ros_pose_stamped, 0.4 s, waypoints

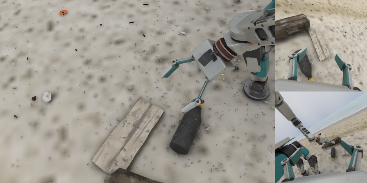R 473 78 452, -40 91 -7, 88 36 -33, 144. L 342 460 218, 50 43 -75, 81 -55 22, 114. Camera 147 908 864, 37 -48 -80, -85 -52 -7
right_pose: {position: {x: 0.4734, y: 0.0776, z: 0.4525}, orientation: {x: -0.496, y: -0.538, z: -0.273, w: 0.624}}
right_gripper: {position: 0.1439}
left_pose: {position: {x: 0.3419, y: 0.4600, z: 0.2184}, orientation: {x: -0.808, y: -0.472, z: -0.348, w: 0.064}}
left_gripper: {position: 0.1140}

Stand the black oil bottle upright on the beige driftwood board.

right_pose: {position: {x: 0.4735, y: 0.0776, z: 0.4524}, orientation: {x: -0.496, y: -0.538, z: -0.273, w: 0.624}}
left_pose: {position: {x: 0.2965, y: 0.4487, z: 0.1469}, orientation: {x: -0.692, y: -0.668, z: -0.211, w: 0.173}}
